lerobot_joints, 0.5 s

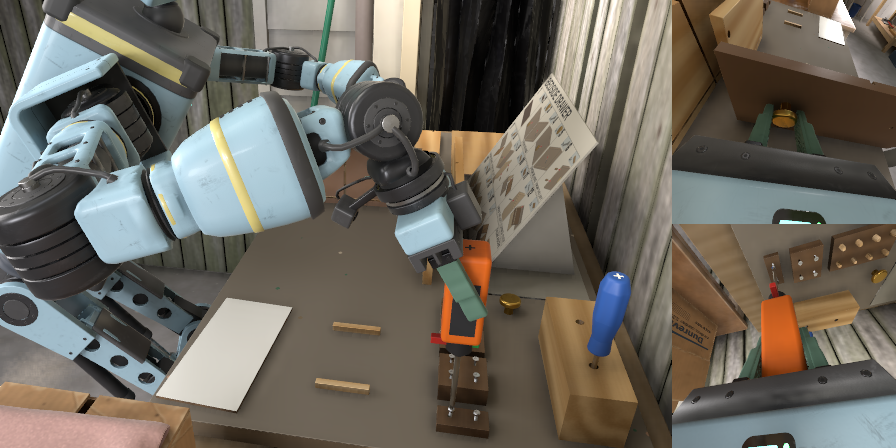R joints 142 90 -93 97 80 -79 25, 501 -605 215, 48 -15 -86, 31 95 1, 42. L joints 109 31 -86 79 138 -62 102, 544 24 97, -25 -83 -50, -96 29 0, 30. Torso joints 342. Base. Camera 298 -1073 551, 11 88 -46, 99 -13 0
{"right_j1.pos": 142.1, "right_j2.pos": 89.5, "right_j3.pos": -93.5, "right_j4.pos": 97.1, "right_j5.pos": 79.6, "right_j6.pos": -79.2, "right_j7.pos": 25.3, "right_grip.pos": 38, "left_j1.pos": 108.9, "left_j2.pos": 31.4, "left_j3.pos": -85.7, "left_j4.pos": 78.8, "left_j5.pos": 137.8, "left_j6.pos": -61.8, "left_j7.pos": 102.2, "left_grip.pos": 27, "t1.pos": 341.7, "forward.pos": 0.0, "left.pos": 0.0, "turn_left.pos": 0.0}

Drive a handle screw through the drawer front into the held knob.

{"right_j1.pos": 142.7, "right_j2.pos": 88.7, "right_j3.pos": -91.9, "right_j4.pos": 96.3, "right_j5.pos": 80.1, "right_j6.pos": -81.7, "right_j7.pos": 25.0, "right_grip.pos": 29, "left_j1.pos": 108.9, "left_j2.pos": 31.5, "left_j3.pos": -85.7, "left_j4.pos": 78.9, "left_j5.pos": 137.8, "left_j6.pos": -61.7, "left_j7.pos": 102.2, "left_grip.pos": 0, "t1.pos": 341.6, "forward.pos": 0.0, "left.pos": 0.0, "turn_left.pos": 0.0}
